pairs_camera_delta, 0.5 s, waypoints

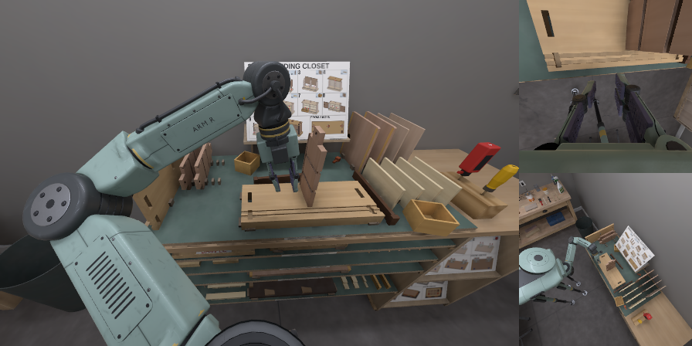R 68 27 457, 23 76 61, 97 -20 -12, 32. Base. Camera 507, 0 -80 -60

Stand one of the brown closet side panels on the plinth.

position x=+0 y=+0 z=+1 rotation rx=+0.0 ry=+0.0 rz=+0.0 | base forward=+36 left=+88 turn_left=+0.0
